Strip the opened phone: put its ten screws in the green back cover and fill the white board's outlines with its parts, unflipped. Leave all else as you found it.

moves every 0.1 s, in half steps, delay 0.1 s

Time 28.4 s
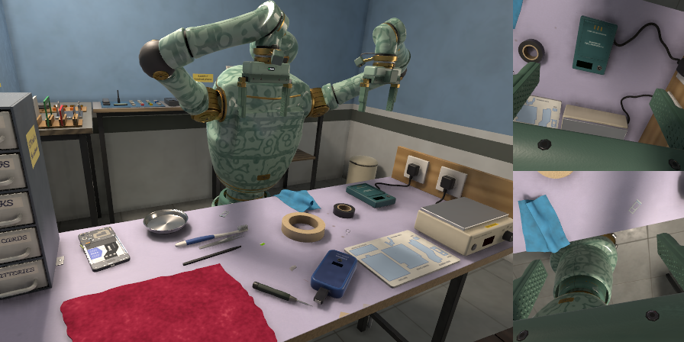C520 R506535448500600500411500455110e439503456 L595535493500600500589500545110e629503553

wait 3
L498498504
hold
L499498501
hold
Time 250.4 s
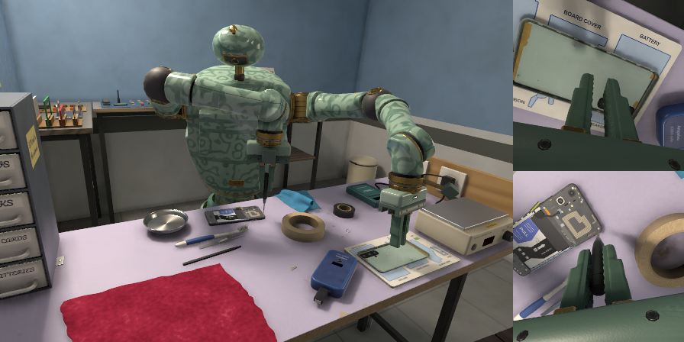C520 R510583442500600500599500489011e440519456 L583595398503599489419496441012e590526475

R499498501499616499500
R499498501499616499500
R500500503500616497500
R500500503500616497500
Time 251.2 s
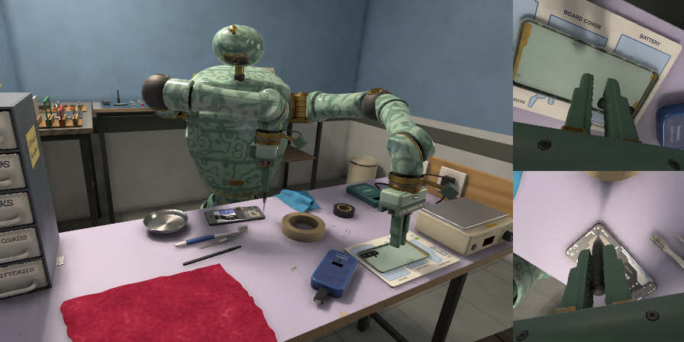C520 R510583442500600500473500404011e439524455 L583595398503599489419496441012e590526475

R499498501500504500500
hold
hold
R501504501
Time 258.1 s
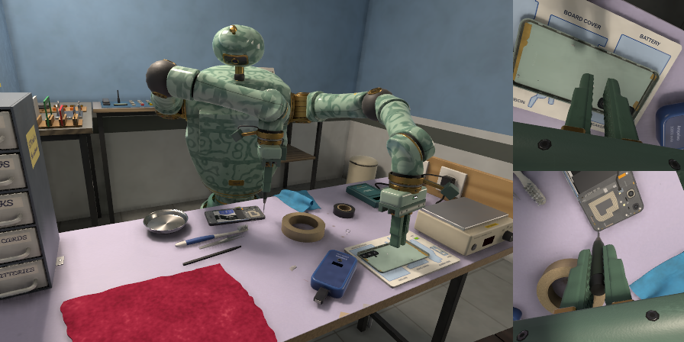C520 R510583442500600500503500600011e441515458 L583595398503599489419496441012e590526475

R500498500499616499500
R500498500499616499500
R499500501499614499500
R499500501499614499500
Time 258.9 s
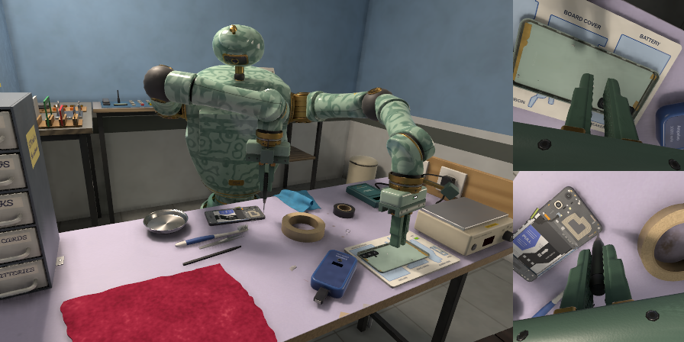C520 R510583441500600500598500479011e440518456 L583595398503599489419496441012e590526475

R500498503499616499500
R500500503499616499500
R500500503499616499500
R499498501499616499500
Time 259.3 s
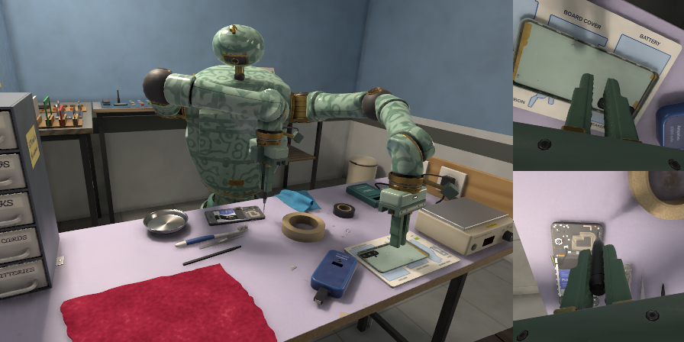C520 R510583442500600500546500411011e440520456 L583595398503599489419496441012e590526475

R500498503500616497500
R500498503500608497500
R500498503500566500500
R499498501500522500500
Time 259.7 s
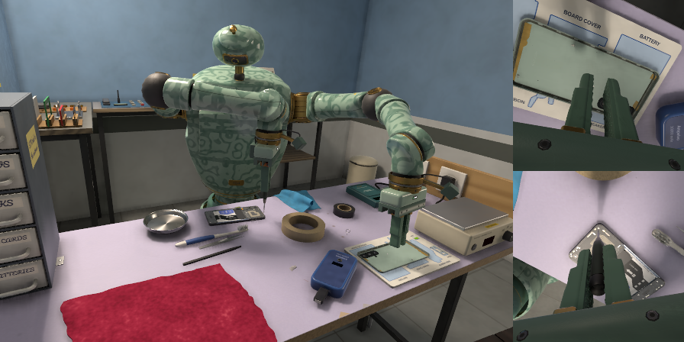C520 R510583442500600500468500405011e439522455 L583595398503599489419496441012e590526475

R499500501500504500500
hold
hold
R501504501
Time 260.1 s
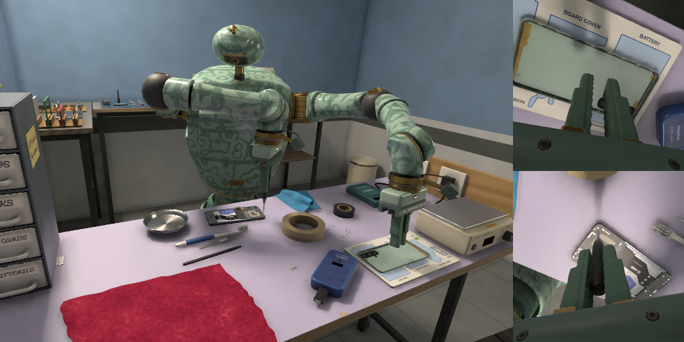C520 R510583442500600500464500407011e439523455 L583595398503599489419496441012e590526475

R501508501
R501510501
R499506501
R499502501
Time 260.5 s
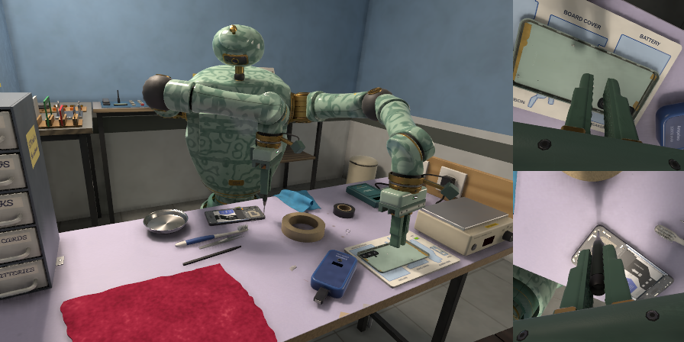C520 R510585442500600500464500407011e439524455 L583595398503599489419496441012e590526475

hold
hold
R500502500500482500500
R500502500500464500500
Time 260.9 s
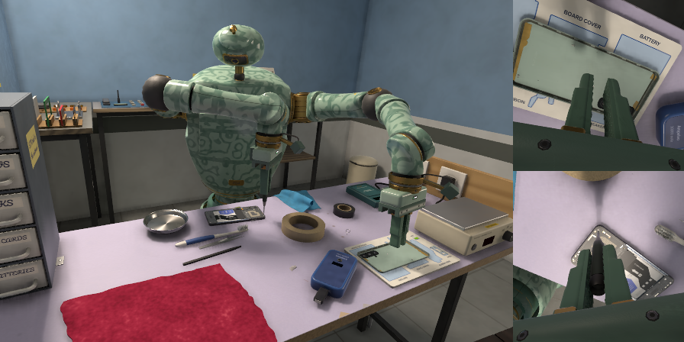C520 R510585442500600500465500406011e439524455 L583595398503599489419496441012e590526475

R500502500500444500500
R500502500500426500500
R500502500499408501500
R500502500500396503500
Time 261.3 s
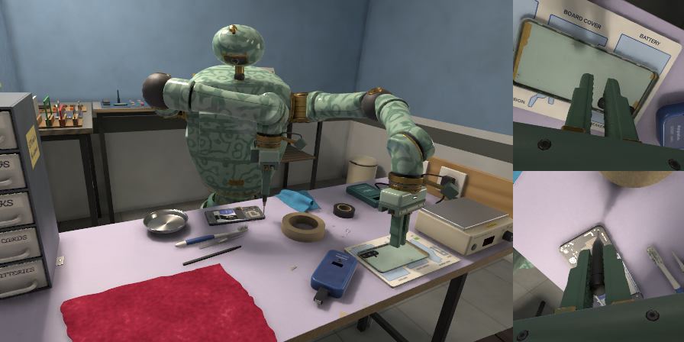C520 R510585442500600500512500401011e439523455 L583595398503599489419496441012e590526475

R500502500501392501500
R500502500501390501500
R500502500500390500500
R500502500500390500500
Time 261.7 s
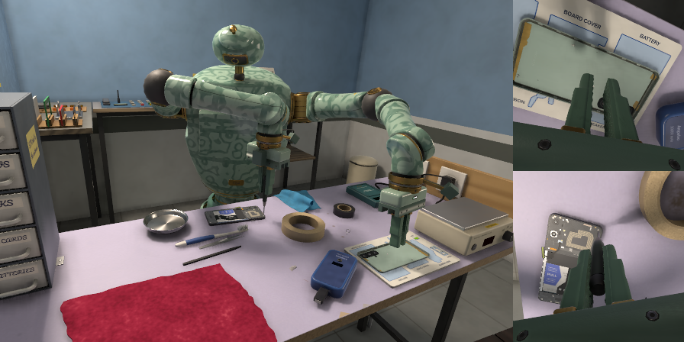C520 R510585441500600500580500440011e440520456 L583595398503599489419496441012e590526475

R500502500501390501500
R501502501500390503500
R501502501499388501500
R500502503500390500500
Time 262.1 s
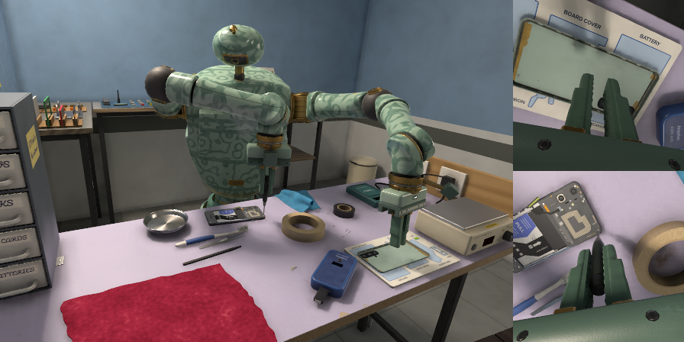C520 R510585442500600500598500519011e441519456 L583595398503599489419496441012e590526475

R500502500501390501500
R501502501501390501500
R500502503501390501500
R500502503501388501500
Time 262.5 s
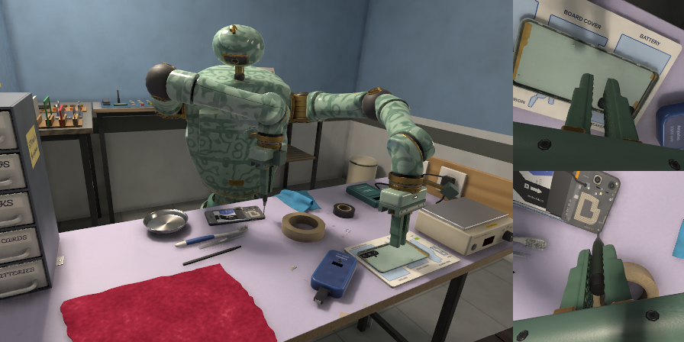C520 R510585442500600500553500585011e441517457 L583595398503599489419496441012e590526475

R500502503501390501500
R499502501501390501500
R499502501501390501500
R499502501501390501500
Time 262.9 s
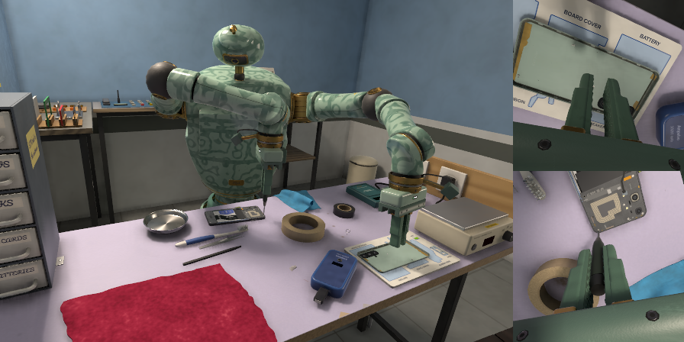C520 R510585442500600500473500596011e441516457 L583595398503599489419496441012e590526475

R499502501501388501500
R499502501501388501500
R499502501501390501500
R499502501500390503500
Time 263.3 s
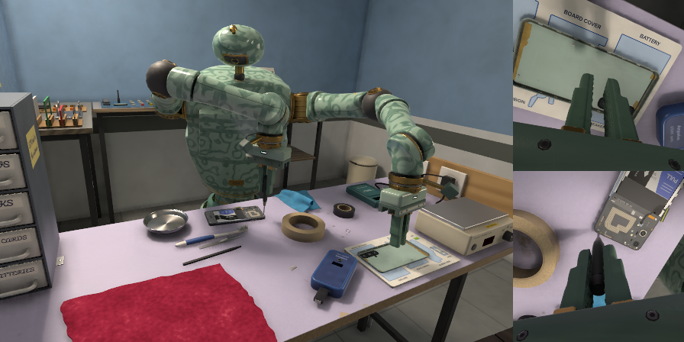C520 R510585442500600500411500545011e441515458 L583595398503599489419496441012e590526475

R499502501500390503500
R499502501501388501500
R500502500501388501500
R500502500501398501500
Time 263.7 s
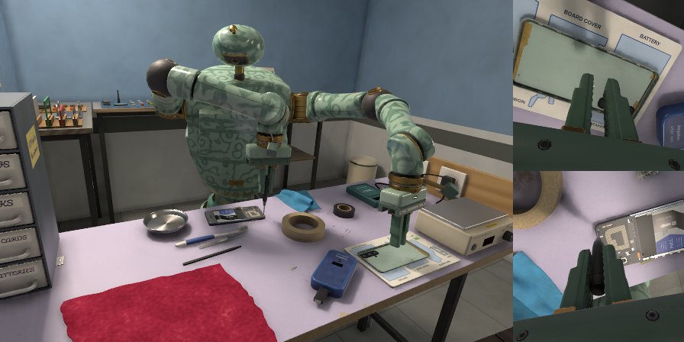C520 R510585442500600500407500464011e442515458 L583595398503599489419496441012e590526475

R500502500500436500500
R499502501500476500500
hold
hold
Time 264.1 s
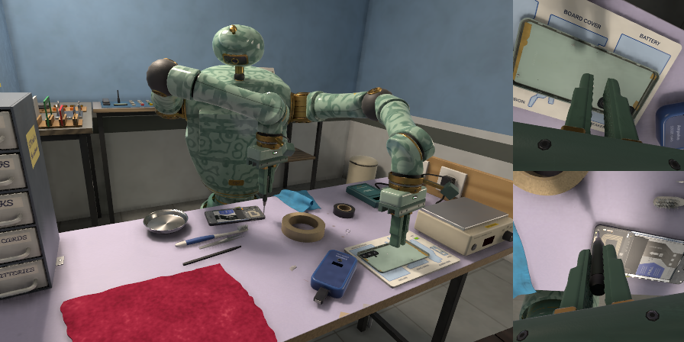C520 R510585442500600500427500432011e442514458 L583595398503599489419496441012e590526475

R499496501
R499492501500502500500
R499490501500514500500
R500490503499532499500
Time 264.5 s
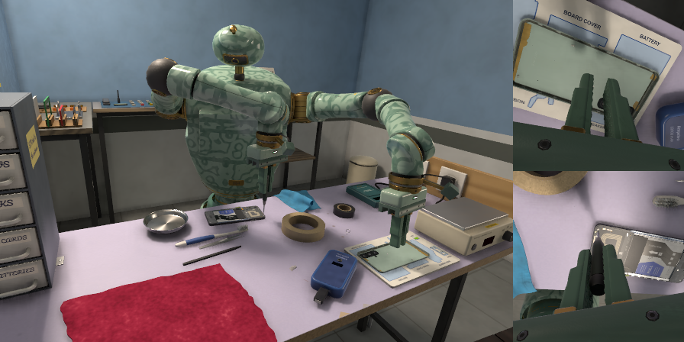C520 R510584442500600500426500433011e442514458 L583595398503599489419496441012e590526475

R501492501499566499500
R501494501499598499500
R501496501499612499500
R501498501499616499500
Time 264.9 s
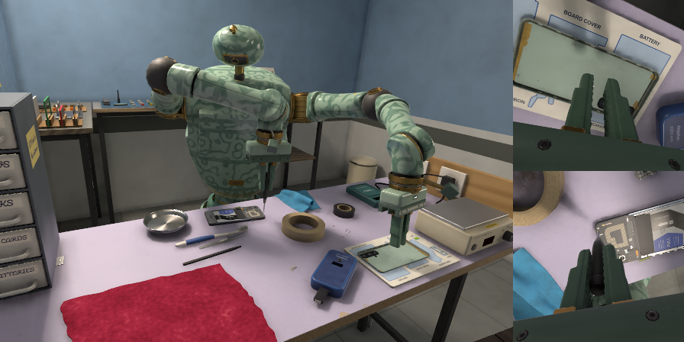C520 R510583442500600500401500484011e441513458 L583595398503599489419496441012e590526475

R500500500500616497500
R499500501500616497500
R499498501499616499500
R500498500499616499500
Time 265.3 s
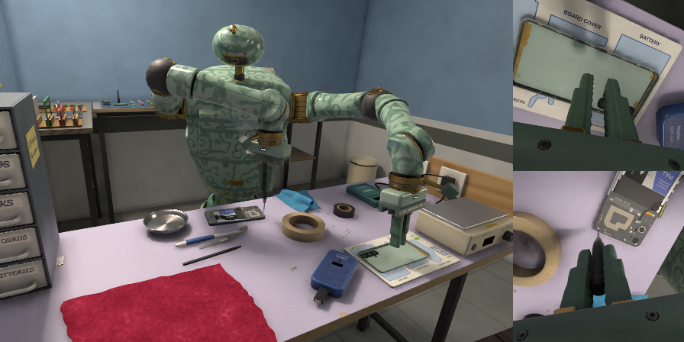C520 R510583442500600500425500566011e441514458 L583595398503599489419496441012e590526475

R501498501499616499500
R500498500499616499500
R500498500499616499500
R500500500499616499500
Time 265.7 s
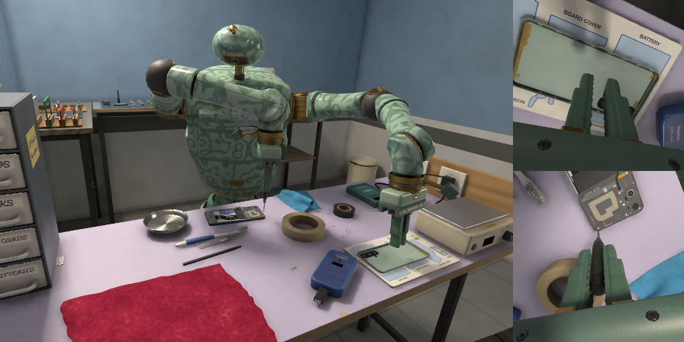C520 R510583442500600500503500600011e441515458 L583595398503599489419496441012e590526475

R499500501499614499500
R499498501499616499500
R499498501499616499500
R499500501499616499500
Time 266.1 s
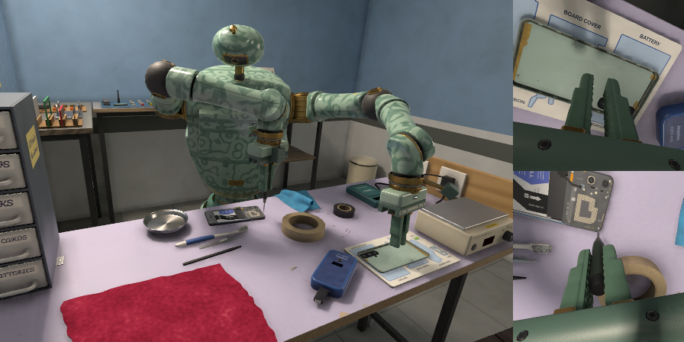C520 R510583442500600500578500562011e441515457 L583595398503599489419496441012e590526475

R499500501499616499500
R499498501499616499500
R499498501499616499500
R499498501499616499500
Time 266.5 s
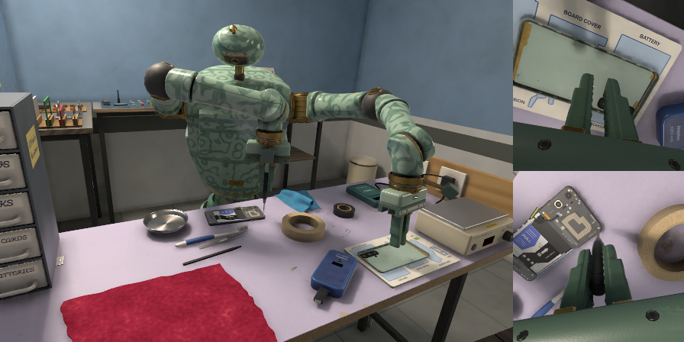C520 R510583442500600500598500479011e440517457 L583595398503599489419496441012e590526475

R499500501500616497500
R500500503500616497500
R500498503499616499500
R500498503500616500500
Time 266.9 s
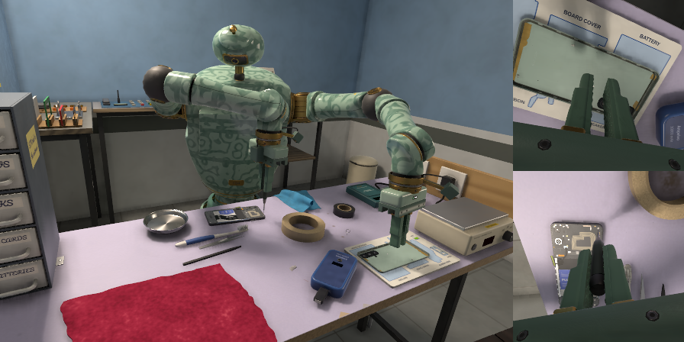C520 R510583442500600500546500411011e440518456 L583595398503599489419496441012e590526475

R500498503499616499500
R499500501499608499500
R499500501501568499500
hold
